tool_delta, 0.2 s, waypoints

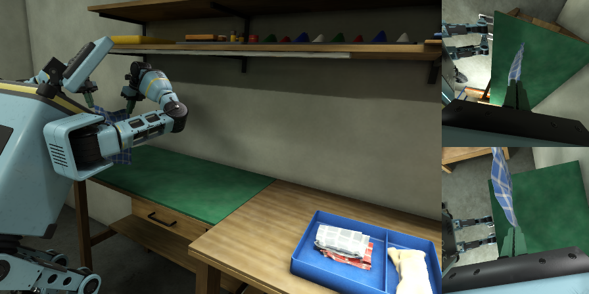R -420 214 1328, -35 92 20, 50 0 86, 2. L -655 215 1457, 35 92 -20, 50 0 87, 2. Base. Camera 513, 1 27 96, 100 -5 0

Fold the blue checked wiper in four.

R504495489500502500499 L494496490500498501498 B500500500
